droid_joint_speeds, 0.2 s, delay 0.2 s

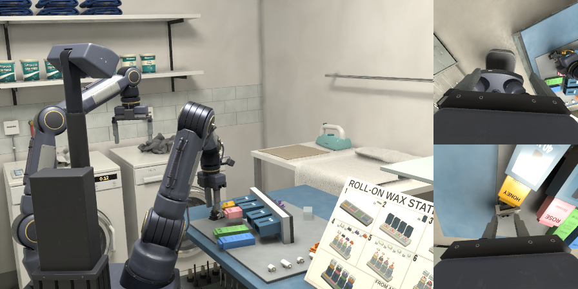R joints -7 3 -17 109 -22 66 46, 363 -329 63, -1 -1 -100, -74 -67 2, 36. L joints -51 34 2 48 -14 113 48, 374 -55 311, 0 0 -100, 0 -100 0, 110. Torso joints 429. Base. Camera -1294 -471 622, 98 7 -20, 6 -100 -4

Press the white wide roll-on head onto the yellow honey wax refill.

[0.03, 0.05, -0.02, 0.08, 0.00, -0.14, -0.01, 0.67, 0.00, 0.00, 0.00, 0.00, 0.00, 0.00, 0.00, 0.00, 0.000, 0.000, 0.000, 0.00]
